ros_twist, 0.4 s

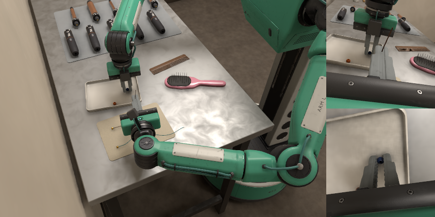R 632 -28 19, 0 0 -100, -99 10 0, 11. L 630 127 115, -9 -99 -6, -100 9 4, 0. Base. Camera 716 741 789, -18 -62 -76, -95 31 -3

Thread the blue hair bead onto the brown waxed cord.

right_twist: {linear: {x: 0.000, y: 0.016, z: 0.131}, angular: {x: -0.01, y: -0.02, z: 0.00}}
right_gripper: {position: 0.008}
left_twist: {linear: {x: 0.000, y: 0.000, z: 0.000}, angular: {x: 0.00, y: 0.00, z: 0.00}}
left_gripper: {position: 0.000}
cmd_vel: {linear: {x: 0.000, y: 0.000}, angular: {z: 0.000}}
